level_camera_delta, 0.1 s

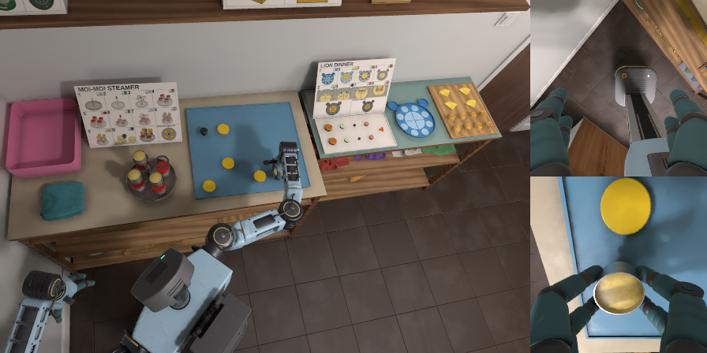R 281 1550 776, 0 100 0, -18 0 98, 34, tips 19 -25 130, 19 26 131, -19 26 131, -19 -24 131. L -425 1259 159, 0 100 0, 56 0 83, 112, tips 19 66 131, 19 -66 131, -19 -66 131, -19 66 131. Base. Camera 1607, 12 89 43, 99 -14 0

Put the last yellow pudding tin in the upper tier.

R440480499500493500485t499515496i500478492m500476492r500522492 L500500500500500500500 B500500500
